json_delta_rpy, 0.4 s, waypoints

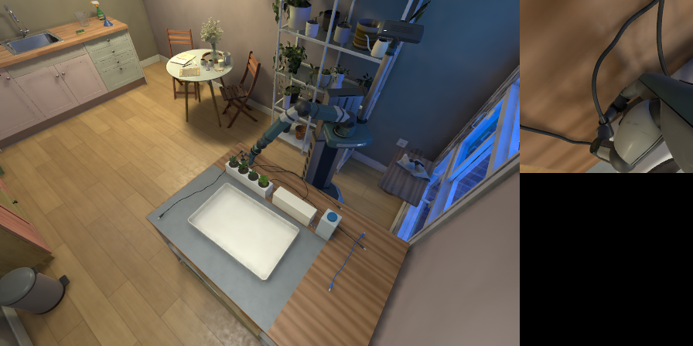R 81 -712 861, -39 -82 -42, 59 13 -79, 3, tips 18 34 106, 18 58 108, 6 45 63. Base. Camera 1271 -690 2159, -63 6 -77, 8 100 2

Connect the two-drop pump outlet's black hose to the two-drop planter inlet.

{"arm": {"position": {"x": 6.3, "y": 3.4, "z": -0.6}, "rotation": {"roll": 2.8, "pitch": 9.1, "yaw": 14.1}, "grip": 0.00, "thumb": {"thumb_x": -0.1, "thumb_y": 2.5, "thumb_z": -1.0}, "index": {"index_x": 0.7, "index_y": -3.9, "index_z": -1.9}, "middle": {"middle_x": 0.0, "middle_y": 0.1, "middle_z": 0.0}}}
